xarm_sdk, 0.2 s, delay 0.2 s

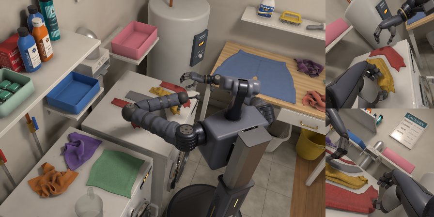R 653 -77 913, 35 61 -71, 36 61 71, 42, tips 15 18 124, 21 75 125, 4 75 125, -12 76 122, -28 78 109. L 483 54 907, 8 -2 -100, -97 22 -9, 42, tips 15 -19 124, 21 -75 125, 4 -76 125, -13 -76 122, -28 -78 109. Base. Camera -681 726 2224, 63 -31 -71, -39 -92 6
right.set_servo_cartesian([653.1, -77.3, 913.3, 135.1, -0.3, 149.6])
right.set_gripper_position(373)
right.move_thumb(15.2, 18.1, 123.9)
right.move_index(21.3, 75.0, 125.3)
right.move_middle(4.3, 75.4, 125.1)
right.move_ring(-12.5, 75.9, 121.6)
right.move_little(-27.9, 77.6, 109.2)
left.set_servo_cartesian([482.7, 53.7, 907.4, -175.1, -0.2, -102.8])
left.set_gripper_position(369)
left.move_thumb(14.8, -18.7, 123.9)
left.move_index(21.0, -75.2, 125.0)
left.move_middle(3.9, -75.6, 124.9)
left.move_ring(-12.8, -76.1, 121.6)
left.move_little(-27.8, -78.0, 109.2)
base.move(0.0, 0.0, 0.0)

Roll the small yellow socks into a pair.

right.set_servo_cartesian([653.0, -77.3, 913.4, 135.1, -0.3, 149.6])
right.set_gripper_position(375)
right.move_thumb(15.1, 18.1, 123.9)
right.move_index(21.2, 74.3, 125.3)
right.move_middle(4.3, 74.9, 125.1)
right.move_ring(-12.5, 75.4, 121.6)
right.move_little(-27.8, 77.2, 109.2)
left.set_servo_cartesian([484.5, 54.0, 904.2, -174.8, -0.2, -102.8])
left.set_gripper_position(345)
left.move_thumb(14.8, -21.2, 123.9)
left.move_index(21.0, -74.6, 125.0)
left.move_middle(3.9, -74.1, 124.9)
left.move_ring(-12.7, -73.1, 121.7)
left.move_little(-27.8, -75.0, 109.2)
